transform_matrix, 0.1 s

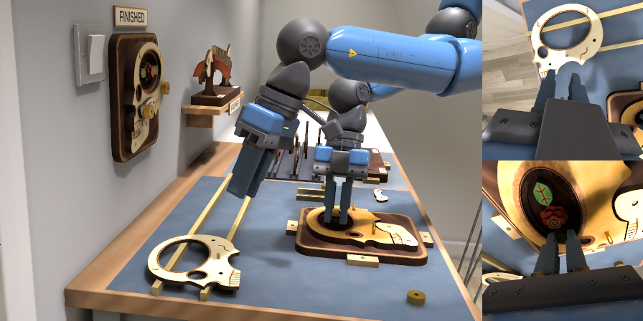R 421 201 44, 3 34 -94, -99 11 0, 16. L 566 362 138, 34 10 -94, -34 -91 -22, 24. Camera 454 1082 371, 15 -95 -25, -99 -17 3
right matrix: -0.105 -0.994 0.035 0.421 -0.934 0.111 0.338 0.201 -0.340 0.003 -0.940 0.044; gripper: 0.016
left matrix: 0.877 -0.343 0.337 0.566 -0.396 -0.913 0.102 0.362 0.273 -0.222 -0.936 0.138; gripper: 0.024

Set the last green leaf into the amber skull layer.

right matrix: -0.107 -0.994 0.034 0.422 -0.935 0.112 0.337 0.201 -0.339 0.004 -0.941 0.038; gripper: 0.012
left matrix: 0.877 -0.343 0.337 0.565 -0.396 -0.913 0.102 0.362 0.273 -0.223 -0.936 0.138
